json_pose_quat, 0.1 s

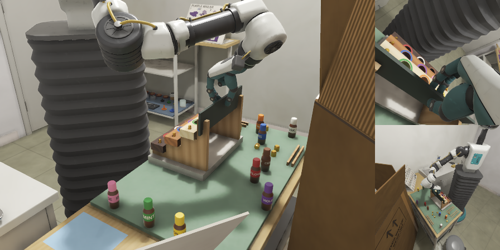R 322 -381 196, 12 18 -98, -69 72 5, 14, tips 15 32 124, 24 62 126, 6 61 125, -10 43 57, -22 41 51. Base. Camera 49 -1150 513, 20 88 -43, 97 -22 0
{"arm": {"position": [0.322, -0.381, 0.196], "rotation": [0.090, -0.367, 0.924, 0.063], "gripper": 0.014, "thumb": [0.015, 0.032, 0.124], "index": [0.024, 0.062, 0.126], "middle": [0.006, 0.061, 0.125], "ring": [-0.010, 0.043, 0.057], "little": [-0.022, 0.041, 0.051]}, "base": [0.000, 0.000, 0.000]}

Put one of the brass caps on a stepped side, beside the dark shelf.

{"arm": {"gripper": 0.021, "thumb": [0.015, 0.029, 0.124], "index": [0.024, 0.065, 0.126], "middle": [0.006, 0.065, 0.125], "ring": [-0.010, 0.042, 0.061], "little": [-0.021, 0.040, 0.054]}}
